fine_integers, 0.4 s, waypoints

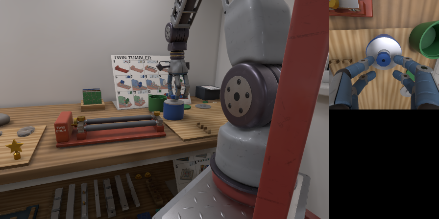R 683 -270 112, -4 -6 -100, 87 -50 -1, 39, tips 18 -27 147, 18 27 147, -18 26 146, -18 -26 146. Base. Camera 205 420 290, 60 -75 -28, -78 -63 3
68287,-26955,11185,26901,15619,-998,3859,1827,-2718,14677,1842,2741,14674,-1842,2642,14637,-1842,-2614,14613,0,0,0

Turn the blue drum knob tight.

69826,-27036,11280,17118,25764,-590,3881,1827,-2760,14698,1842,2745,14682,-1842,2674,14644,-1842,-2647,14621,21,21,0
